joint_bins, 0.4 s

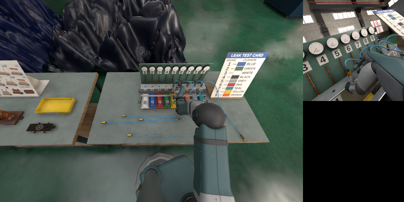R joints -66 63 95 -60 68, 321 674 892, -20 92 -33, 93 28 22, 13, tips 17 27 106, 17 67 108, 6 43 77. Torso joints 630. Base. Head 70 60. Camera -38 237 1565, 17 47 -87, 94 -34 0

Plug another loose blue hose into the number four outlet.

134 81 169 170 148 32 128 128 128 128 127 128 128 128 126 128 128 128 128 128 128
